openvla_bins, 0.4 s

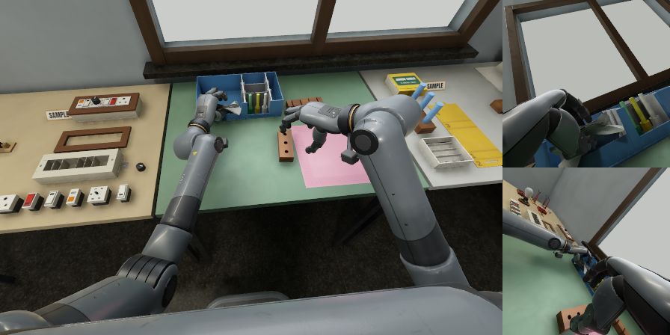R 118 -75 576, -21 37 90, -69 -71 13, 64, tips 17 6 123, 27 86 124, 6 87 124, -13 40 67. L -96 -212 773, 33 -29 90, 4 96 29, 23, tips 17 -27 123, 25 -67 124, 6 -67 124, -13 -40 67. Base. Camera 1362, 0 -56 -83

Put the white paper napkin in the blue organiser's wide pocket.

128 128 128 128 128 128 170 128 128 128 128 128 128 128 128 128 128 128 128 128 144 101 124 139 144 64 128 128 128 128 128 128 128 128 128 128 128 128 128 128 128
